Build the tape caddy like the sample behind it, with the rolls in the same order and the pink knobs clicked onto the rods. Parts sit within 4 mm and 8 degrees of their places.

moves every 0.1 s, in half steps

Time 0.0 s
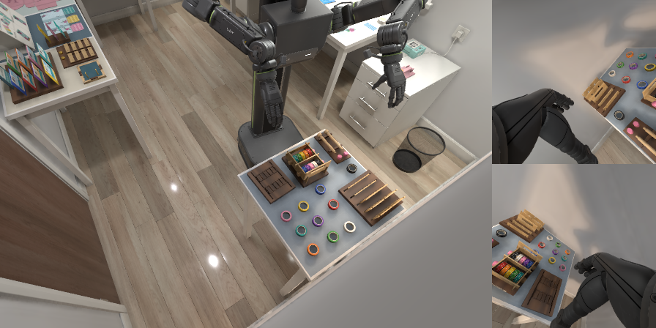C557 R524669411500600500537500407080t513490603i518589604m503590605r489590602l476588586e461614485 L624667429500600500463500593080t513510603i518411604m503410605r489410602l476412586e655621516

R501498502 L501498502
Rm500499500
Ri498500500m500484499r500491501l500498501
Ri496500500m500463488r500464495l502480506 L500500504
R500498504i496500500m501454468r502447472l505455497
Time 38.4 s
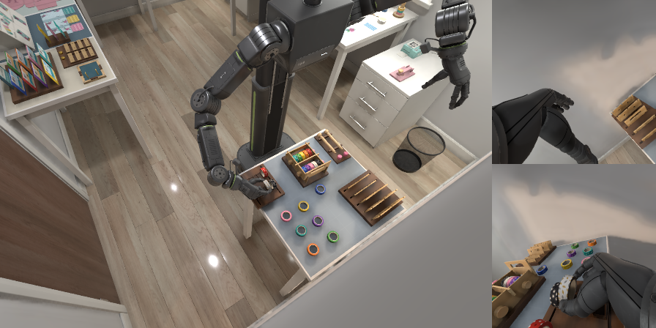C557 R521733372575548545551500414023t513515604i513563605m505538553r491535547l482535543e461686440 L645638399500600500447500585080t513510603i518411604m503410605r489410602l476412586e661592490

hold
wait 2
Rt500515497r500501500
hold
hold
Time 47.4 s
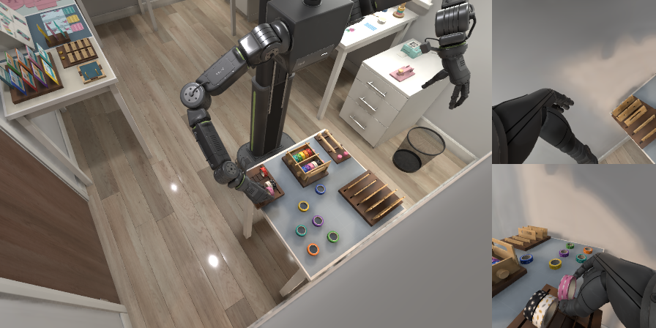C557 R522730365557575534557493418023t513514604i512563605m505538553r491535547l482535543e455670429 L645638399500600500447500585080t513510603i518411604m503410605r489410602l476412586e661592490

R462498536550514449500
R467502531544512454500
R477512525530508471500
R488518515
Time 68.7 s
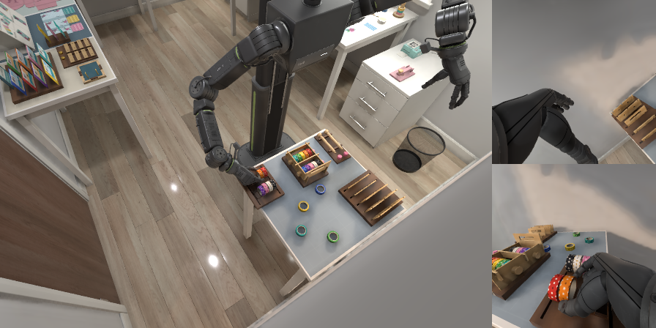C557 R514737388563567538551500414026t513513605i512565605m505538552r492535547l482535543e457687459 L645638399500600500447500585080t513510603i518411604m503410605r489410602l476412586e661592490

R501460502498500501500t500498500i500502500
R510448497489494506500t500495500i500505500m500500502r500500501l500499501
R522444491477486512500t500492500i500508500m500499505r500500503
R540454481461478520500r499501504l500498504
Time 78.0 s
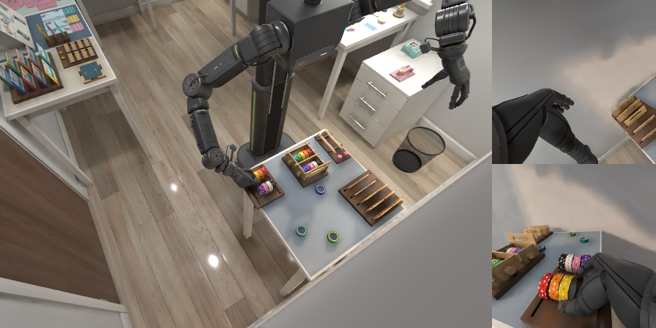C557 R511738385565567536549500413024t513513604i512562605m505538553r491536547l482535543e453680455 L645638399500600500447500585080t513510603i518411604m503410605r489410602l476412586e661592490

Rt500508499i501492499
Rt501500500i500499500
R501498502t500499500i500501500
R501494502t500499500i500501500
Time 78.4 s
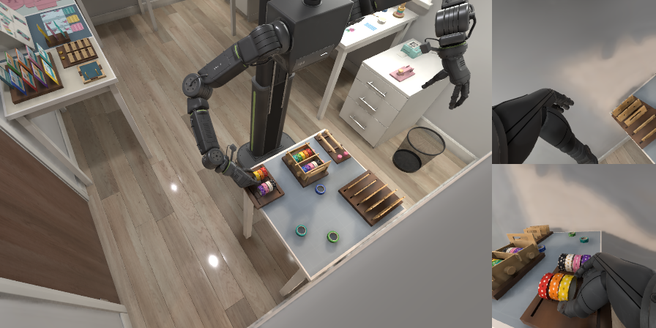C557 R511738385565567536549500413026t514511605i512563606m505538553r491536547l482535543e453680455 L645638399500600500447500585080t513510603i518411604m503410605r489410602l476412586e661592490

R501476502t500498500i500502500
R504458500498500501500t500497500i500502500e482470496
R523446488488494511500t500493500i501509500m500499503r500500501l500500501e478458480
R545442470473486521500t500492500i501510500m500499506r500497503l501498503e481452456
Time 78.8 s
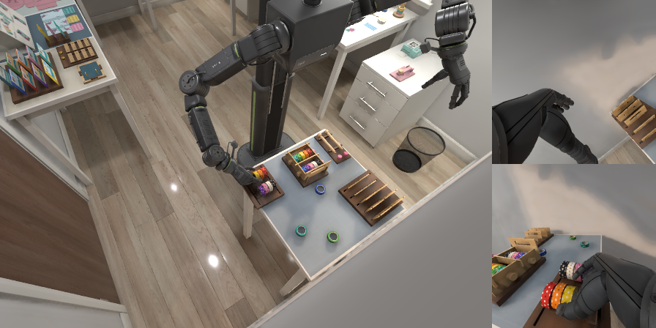C557 R513731384562571535550498414034t513506605i512570606m505537555r491536548l482535544e450676454 L645638399500600500447500585080t513510603i518411604m503410605r489410602l476412586e661592490

R574452448459480533500t499496500m500499506r500498505l500498504
R597464431448474539500m500500505r500499503l500499502
R614476420442472544500m500500503r500500502l500500501
R616484416438470546500m500500502r500500502l501500501e544462364
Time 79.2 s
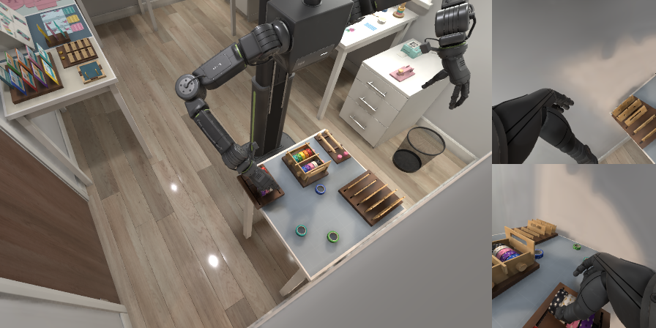C557 R528727371539590519565488425039t513504605i513575606m505536561r491534552l482533547e450668437 L645638399500600500447500585080t513510603i518411604m503410605r489410602l476412586e661592490

R617490414437470544500e568520392
R618494411436470545500m500500501r500500502l500500501e593578424
R623500408436470545500r500500502l500500501
R629504405436472547500l500500501
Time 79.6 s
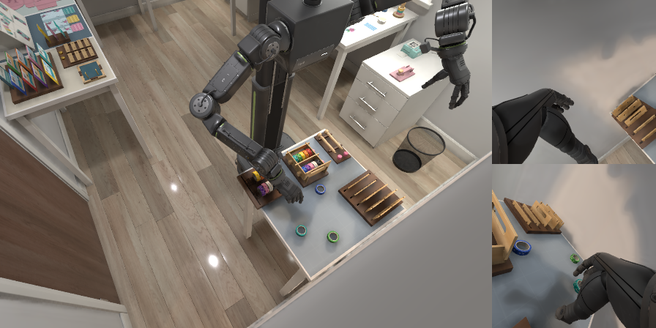C557 R547727355513599489581484443039t512504605i513575606m505536562r492534555l482533548e463675422 L645638399500600500447500585080t513510603i518411604m503410605r489410602l476412586e661592490

R632510404436472547500l501500501
R635516404436470547500l501500501
R634522407436470547500l500500501
R630530412438470546500l500500501
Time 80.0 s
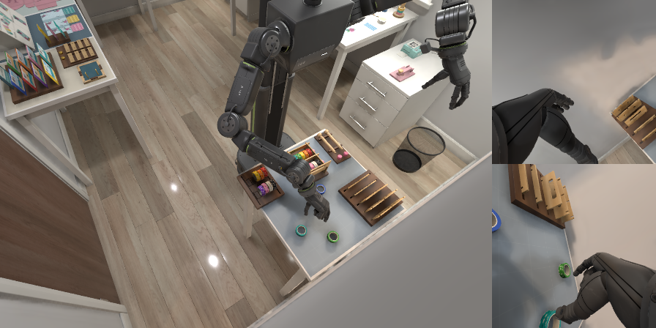C557 R568731337492589456592490463039t512504605i513575606m505536562r492534555l482533550e488687412 L645638399500600500447500585080t513510603i518411604m503410605r489410602l476412586e661592490

R615540422446474539500
R595546436458480531500
R563544460474488520500
R534538482
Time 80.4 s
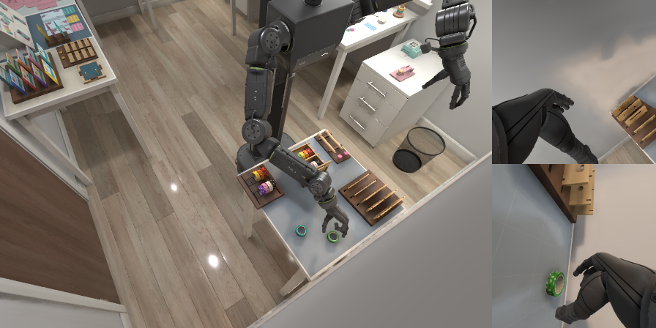C557 R582738326483575436597499474039t512504605i513575606m505536562r492534555l482533550e510690407 L645638399500600500447500585080t513510603i518411604m503410605r489410602l476412586e661592491

R512526496
hold
hold
hold
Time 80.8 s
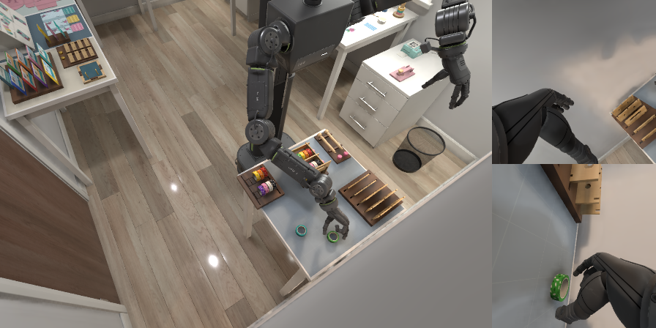C557 R583740326483574435597500475039t512504605i513575606m505536562r492534555l482533550e514690408 L645638399500600500447500585080t513510603i518411604m503410605r489410602l476412586e661592491

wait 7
R498496501
hold
hold
hold
hold
Re508508507
